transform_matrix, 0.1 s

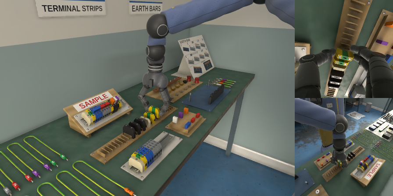R 715 -323 52, 0 0 -100, -96 -29 0, 44, tips 0 -34 176, 15 28 176, -15 38 178. Camera 203 308 473, 60 -68 -41, -75 -66 1
matrix: 0.290 -0.957 -0.002 0.715 -0.957 -0.290 -0.001 -0.323 0.000 0.002 -1.000 0.052; gripper: 0.044; thumb: 0.000 -0.034 0.176; index: 0.015 0.028 0.176; middle: -0.015 0.038 0.178

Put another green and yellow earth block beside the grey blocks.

matrix: 0.290 -0.957 -0.004 0.706 -0.957 -0.290 -0.001 -0.313 0.000 0.004 -1.000 0.084; gripper: 0.018; thumb: 0.000 -0.007 0.166; index: 0.015 0.012 0.171; middle: -0.015 0.010 0.170
